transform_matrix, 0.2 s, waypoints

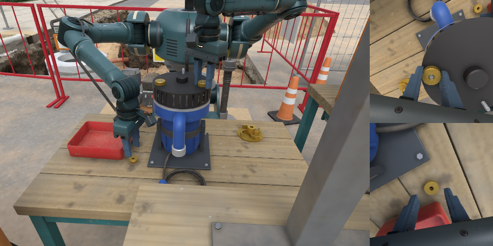R 513 -160 779, 0 -1 -100, 97 -26 0, 44. L 469 57 999, 0 0 -100, -64 -77 0, 29. Base. Camera 1110 24 1260, -85 -2 -53, -4 100 3
right matrix: 0.257 0.966 -0.001 0.513 0.966 -0.257 -0.011 -0.160 -0.011 0.002 -1.000 0.779; gripper: 0.044
left matrix: 0.771 -0.636 -0.001 0.469 -0.636 -0.771 -0.001 0.057 0.000 0.002 -1.000 0.999; gripper: 0.029
base: 0.000 0.000 0.000

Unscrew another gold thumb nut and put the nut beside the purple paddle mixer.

right matrix: 0.256 0.967 -0.002 0.513 0.967 -0.256 -0.010 -0.161 -0.010 0.001 -1.000 0.779
left matrix: 0.988 -0.157 0.003 0.470 -0.157 -0.988 -0.010 0.055 0.004 0.009 -1.000 1.000; gripper: 0.000
